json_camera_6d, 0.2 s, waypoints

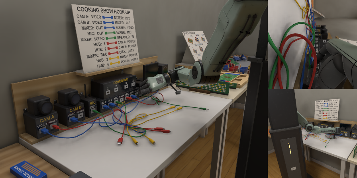R 36 30 1276, -76 45 48, -53 0 -85, 0, tips 23 45 129, 25 66 132, 8 54 76, -14 52 67. Base. Camera 426, -1 -96 -27
{"arm": {"position": [0.036, 0.030, 1.276], "rotation": [0.379, 0.895, -0.233, -0.530, 0.004, -0.848], "gripper": 0.000, "thumb": [0.023, 0.045, 0.129], "index": [0.025, 0.066, 0.132], "middle": [0.008, 0.054, 0.076], "ring": [-0.014, 0.052, 0.067]}, "base": [0.000, 0.000, 0.000]}

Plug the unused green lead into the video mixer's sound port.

{"arm": {"position": [0.034, 0.029, 1.278], "rotation": [0.379, 0.896, -0.233, -0.531, 0.004, -0.847], "gripper": 0.000, "thumb": [0.026, 0.066, 0.116], "index": [0.030, 0.046, 0.118], "middle": [0.008, 0.054, 0.076], "ring": [-0.014, 0.051, 0.067]}, "base": [0.000, 0.000, 0.000]}
